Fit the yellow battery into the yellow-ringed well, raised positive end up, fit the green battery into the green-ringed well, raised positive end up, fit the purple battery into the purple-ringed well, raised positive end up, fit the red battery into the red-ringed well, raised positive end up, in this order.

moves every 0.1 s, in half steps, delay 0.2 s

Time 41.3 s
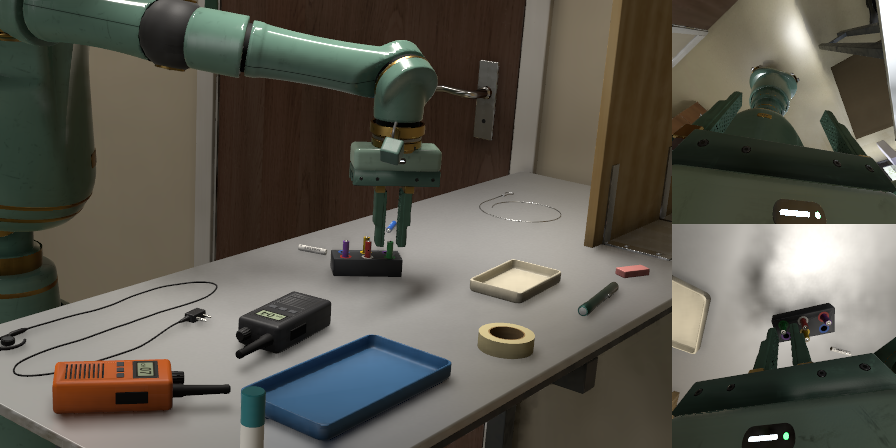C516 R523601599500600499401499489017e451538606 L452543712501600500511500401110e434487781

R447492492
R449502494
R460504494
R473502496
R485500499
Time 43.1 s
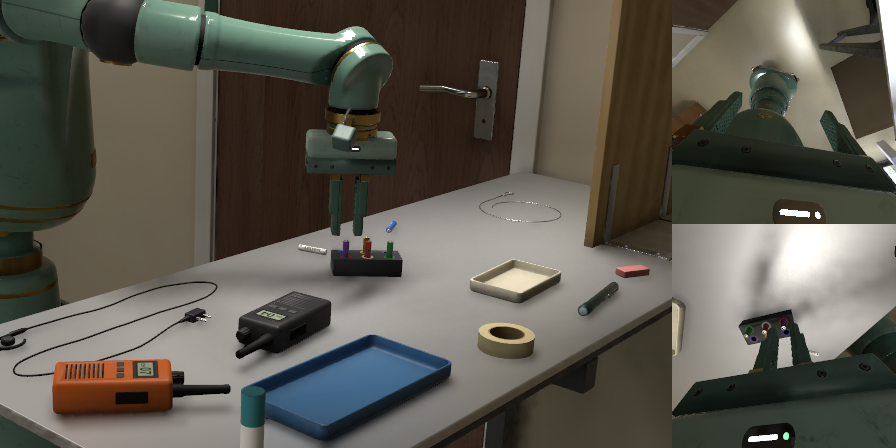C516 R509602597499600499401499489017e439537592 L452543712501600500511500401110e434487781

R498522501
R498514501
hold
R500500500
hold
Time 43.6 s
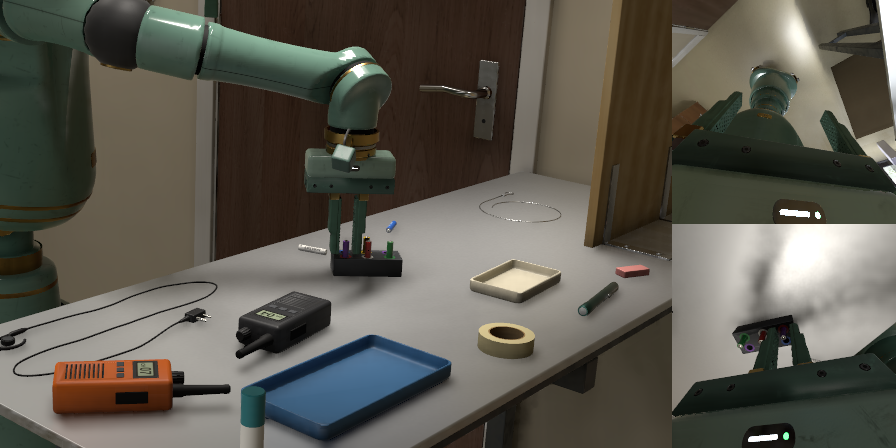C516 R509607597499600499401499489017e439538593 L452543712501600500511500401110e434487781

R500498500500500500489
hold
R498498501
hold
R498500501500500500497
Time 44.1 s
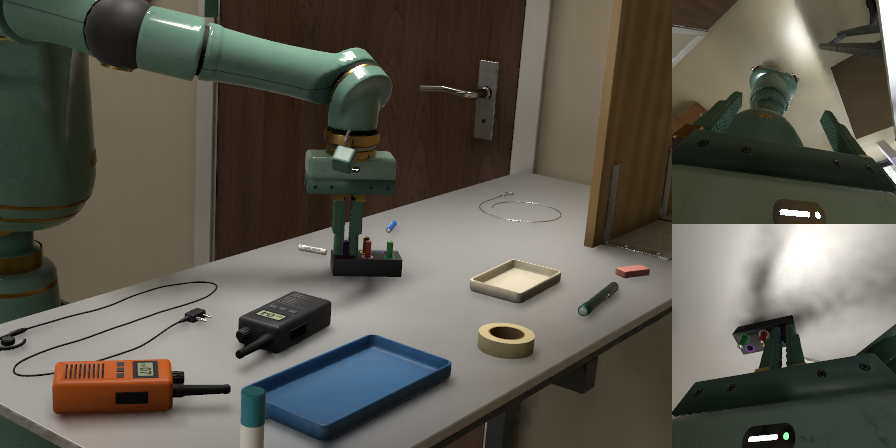C516 R509607597499600499401499489007e439538593 L452543712501600500511500401110e434487781

R500500500500500500504
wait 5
R498494501
R498488501
R498482501
R500478500
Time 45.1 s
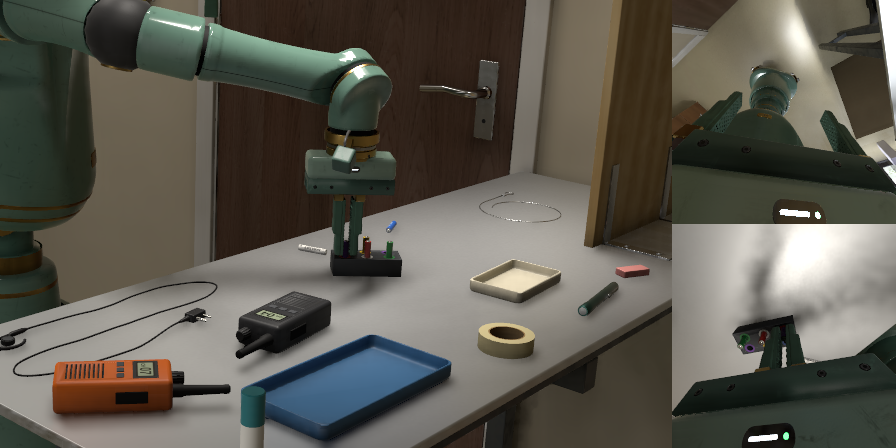C516 R509606597499600499401499489007e439538593 L452543712501600500511500401110e434487781

R500476500
R500474500
R501470502
R506466504
R518468509
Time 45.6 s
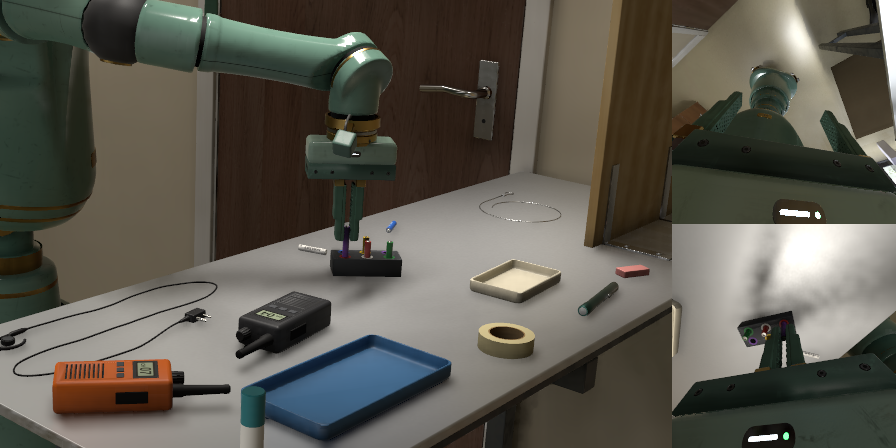C516 R509600597500600500401499489007e438536592 L452543712501600500511500401110e434487781

R530474513
R538484519
R543494522
R540504520500502500500
R535514518
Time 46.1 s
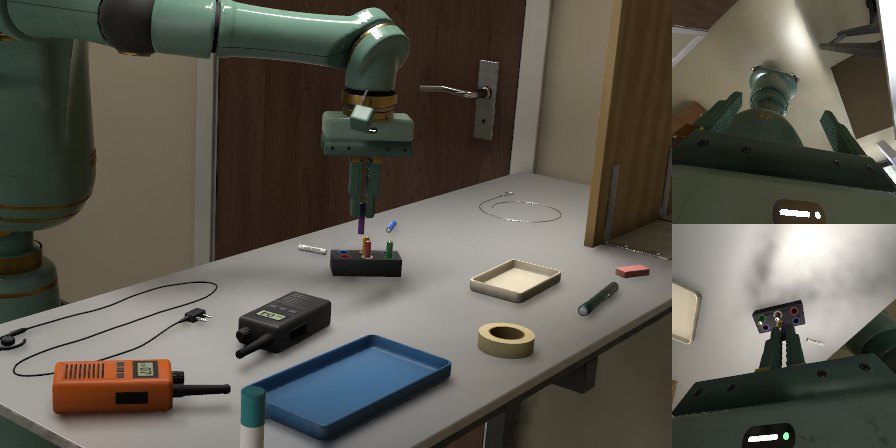C516 R517594601499600500401499489007e446534600 L452543712501600500511500401110e434487781

R523522511
R512526504
R504520501
R500514500
hold
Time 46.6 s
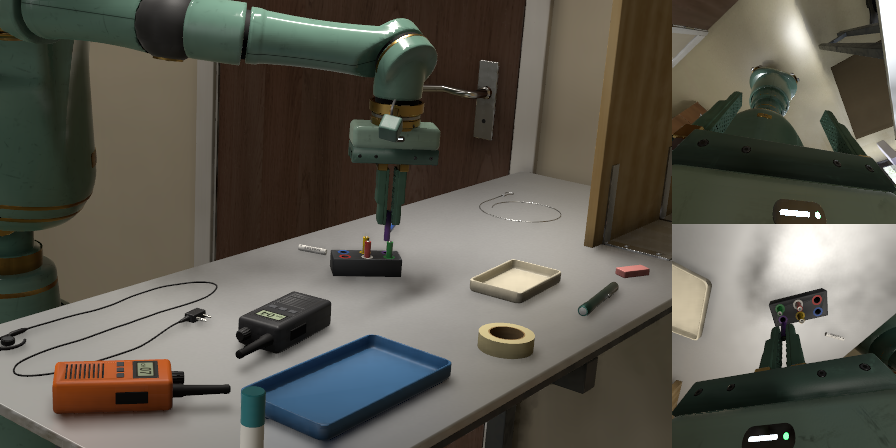C516 R523599604499600500401499489007e452538607 L452543712501600500511500401110e434487781

R498504501
hold
hold
hold
hold
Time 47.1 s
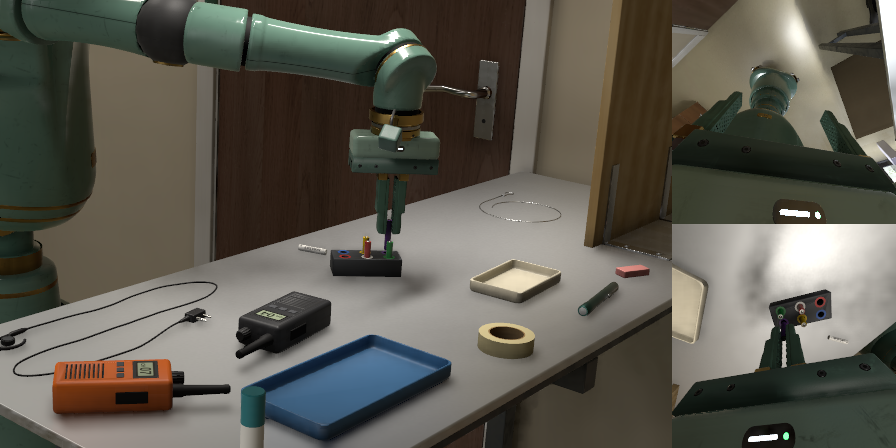C516 R523601604499600500401499489007e452538607 L452543712501600500511500401110e434487781

hold
R500500500
R498502501
R498504501
R498504501
R498506501
R498508501
R500510500
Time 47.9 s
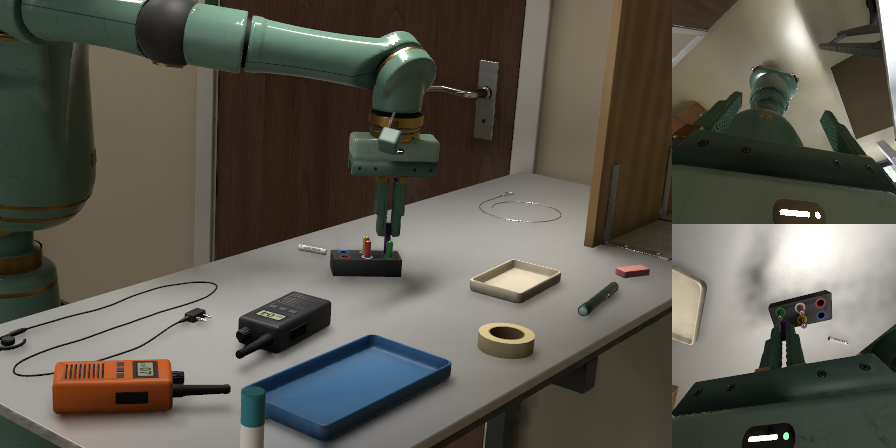C516 R523602604499600500401499489007e452539607 L452543712501600500511500401110e434487781

R500510500
R500510500
R498510501
R498510501
R498510501
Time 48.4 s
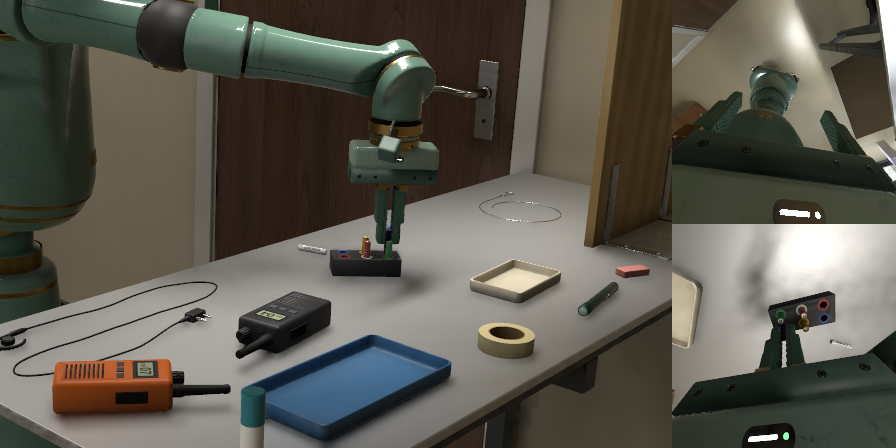C516 R523605604499600500401499490007e452540607 L452543712501600500511500401110e434487781

R500508500
hold
hold
R498500501500500500510
hold
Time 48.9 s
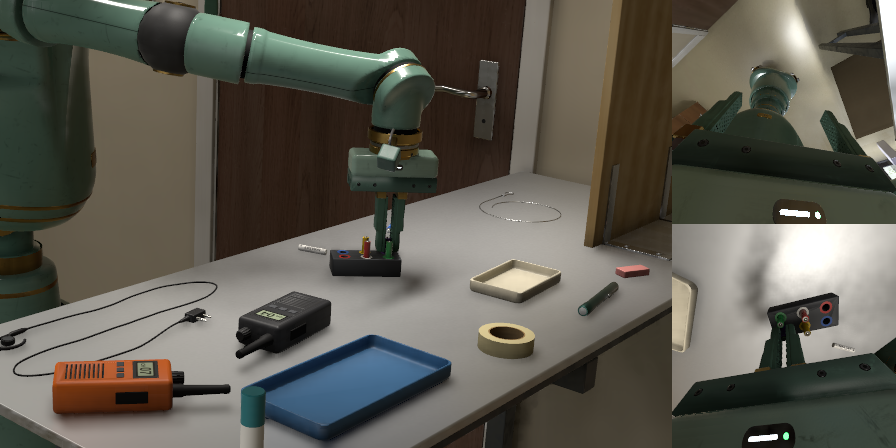C516 R523607604499600500401499489007e452541608 L452543712501600500511500401110e434487781

hold
hold
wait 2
R500492500
R500486500e497486499
R498478501
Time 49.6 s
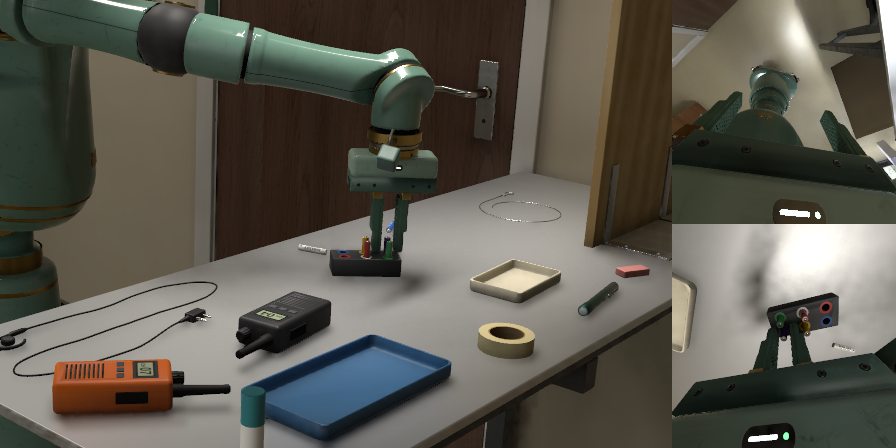C516 R523607604499600500401499489017e452541607 L452543712501600500511500401110e434487781

R497472499
R489470491
R477474482
R472486478499498498500
R473496477
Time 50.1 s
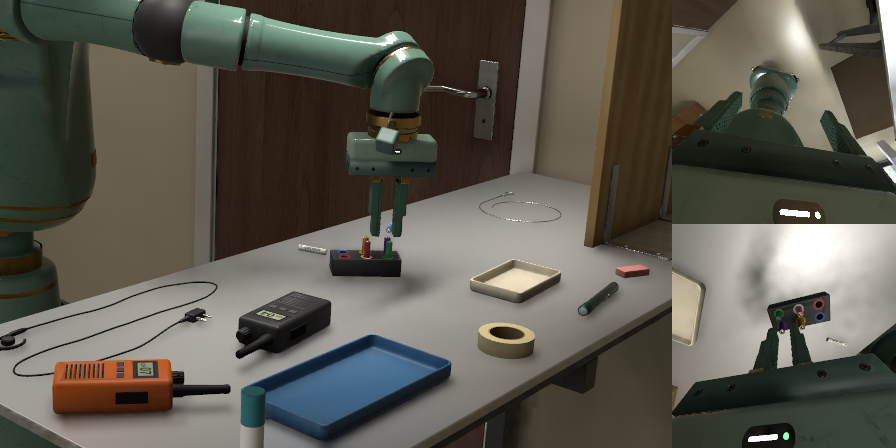C516 R521600602499600500401499489017e450537604 L452543712501600500511500401110e434487781

R479502482
R486502490
R492500496
hold
hold
